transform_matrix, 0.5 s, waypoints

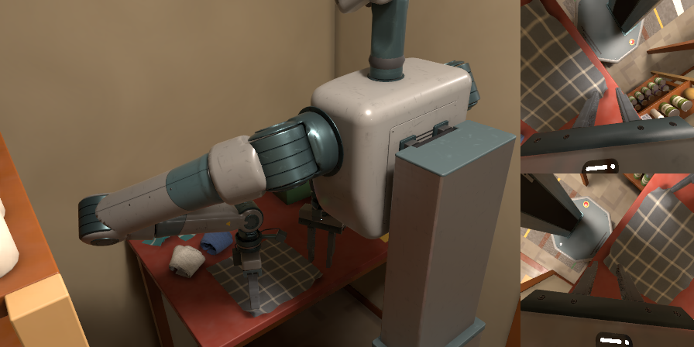R 276 -22 65, -6 12 -99, 89 46 1, 45. L 272 217 65, -9 6 -99, -88 47 11, 41. Base. Camera -520 660 980, 73 -46 -50, -56 -82 -7
right matrix: -0.461 0.886 -0.056 0.276 0.878 0.464 0.121 -0.022 0.133 0.007 -0.991 0.065; gripper: 0.045
left matrix: -0.476 -0.875 -0.087 0.272 -0.879 0.472 0.062 0.217 -0.013 0.106 -0.994 0.065; gripper: 0.041
base: 0.000 0.000 0.000

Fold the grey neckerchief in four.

right matrix: -0.036 0.999 0.024 0.272 0.973 0.029 0.227 -0.015 0.227 0.031 -0.973 0.029; gripper: 0.042
left matrix: -0.041 -0.999 0.029 0.270 -0.999 0.041 0.003 0.208 -0.004 -0.029 -1.000 0.028
